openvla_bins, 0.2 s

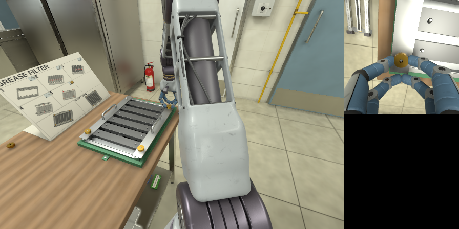R -13 -58 845, 0 79 62, -98 -12 15, 20, tips 18 -18 147, 18 18 146, -18 6 142, -18 -7 142. Base. Camera 535, 0 -79 -62

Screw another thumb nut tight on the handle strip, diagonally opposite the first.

133 130 126 128 200 184 11 128 124 130 128 133 130 128 133 130 128 123 130 128 128 128
